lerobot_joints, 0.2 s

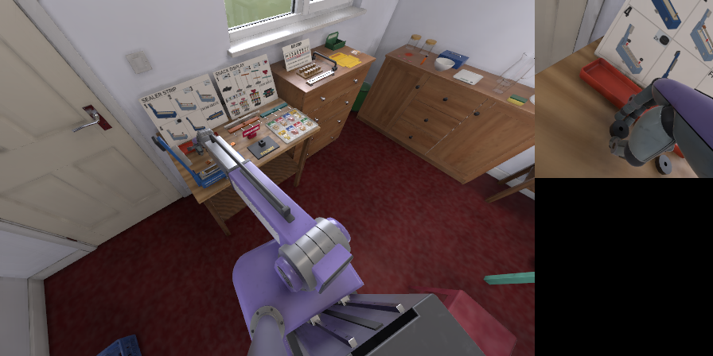R joints -12 79 211 9 -39 -4, 825 200 37, 3 12 -99, 98 21 5, 23, tips 14 28 122, 24 65 123, 7 66 123, -8 30 71, -18 31 63. Torso joints 664. Base. Camera 20 142 831, 49 -23 -84, -43 -90 0
{"j1.pos": -11.6, "j2.pos": 78.7, "j3.pos": 210.8, "j4.pos": 9.3, "j5.pos": -38.9, "j6.pos": -3.9, "grip.pos": 24, "thumb_x.pos": 14.3, "thumb_y.pos": 28.1, "thumb_z.pos": 122.2, "index_x.pos": 23.7, "index_y.pos": 65.5, "index_z.pos": 122.9, "middle_x.pos": 6.7, "middle_y.pos": 65.8, "middle_z.pos": 122.7, "ring_x.pos": -8.2, "ring_y.pos": 30.2, "ring_z.pos": 71.1, "little_x.pos": -17.5, "little_y.pos": 30.9, "little_z.pos": 63.3, "t1.pos": 664.2, "forward.pos": 0.0, "left.pos": 0.0, "turn_left.pos": 0.0}

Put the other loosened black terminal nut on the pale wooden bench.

{"j1.pos": -11.6, "j2.pos": 77.7, "j3.pos": 212.9, "j4.pos": 9.3, "j5.pos": -37.9, "j6.pos": -4.0, "grip.pos": 8, "thumb_x.pos": 15.3, "thumb_y.pos": 33.1, "thumb_z.pos": 121.2, "index_x.pos": 22.7, "index_y.pos": 63.5, "index_z.pos": 122.9, "middle_x.pos": 6.7, "middle_y.pos": 62.8, "middle_z.pos": 122.6, "ring_x.pos": -8.4, "ring_y.pos": 30.5, "ring_z.pos": 72.0, "little_x.pos": -17.4, "little_y.pos": 31.1, "little_z.pos": 66.2, "t1.pos": 664.2, "forward.pos": -0.1, "left.pos": -0.1, "turn_left.pos": 0.0}
